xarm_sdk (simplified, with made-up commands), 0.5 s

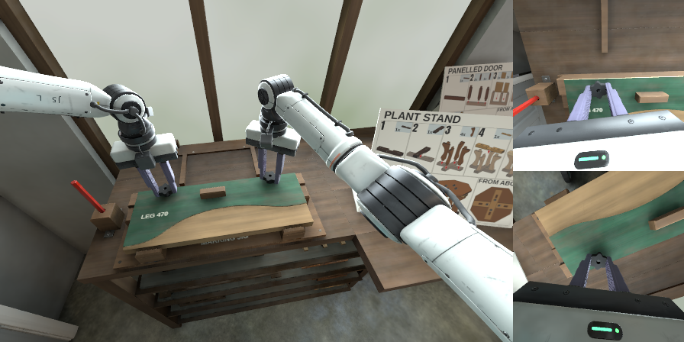R 576 10 87, 0 0 -100, 29 96 0, 35. L 498 300 87, 0 0 -100, 37 -93 0, 35. Base. Head 6 46. Camera 151 8 547, 69 7 -72, 10 -100 0
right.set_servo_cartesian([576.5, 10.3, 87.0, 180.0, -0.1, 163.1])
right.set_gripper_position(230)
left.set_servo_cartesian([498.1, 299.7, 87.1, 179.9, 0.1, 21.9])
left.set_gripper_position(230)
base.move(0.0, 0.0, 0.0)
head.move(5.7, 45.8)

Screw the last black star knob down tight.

right.set_servo_cartesian([576.2, 10.4, 87.2, 179.8, -0.1, 163.1])
right.set_gripper_position(164)
left.set_servo_cartesian([497.1, 299.6, 87.0, 179.9, 0.1, -40.3])
left.set_gripper_position(0)
base.move(0.0, 0.1, 0.0)
head.move(5.6, 45.8)
